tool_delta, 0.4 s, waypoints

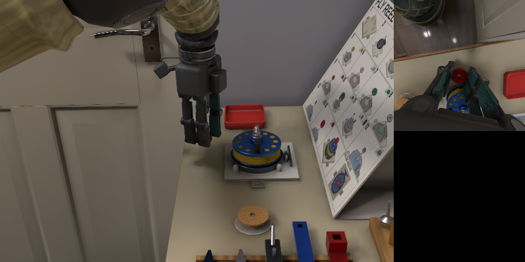R -15 478 874, 1 100 0, 50 0 86, 31. Camera 548, -3 48 88, 100 6 0

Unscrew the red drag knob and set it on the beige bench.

R501500546500501520491
